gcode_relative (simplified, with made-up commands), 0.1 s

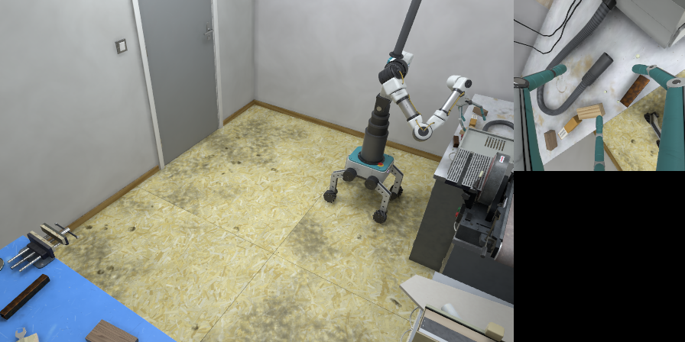R 555 1 158, 52 16 -84, -82 -21 -54, 133, tips 0 -73 200, 63 36 199, -63 36 199. Base. Camera 690 -2523 1384, -45 66 -60, 82 57 1

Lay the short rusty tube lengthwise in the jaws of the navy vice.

G4 P0
